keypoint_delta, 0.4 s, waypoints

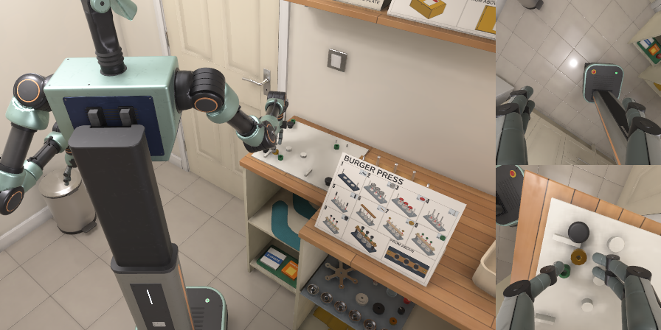R 91 1146 1423, 0 100 0, 28 0 96, 41, tips 0 -30 146, 12 29 147, -12 28 147. L -649 1077 1148, 0 100 0, 100 0 -1, 126, tips 0 75 145, 12 -74 147, -12 -74 147. Base. Camera 1203, -2 66 75, 100 3 0

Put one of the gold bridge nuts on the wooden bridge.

R499508500502501504500500496t500500500i500500500m500500500 L500500500 B500500500
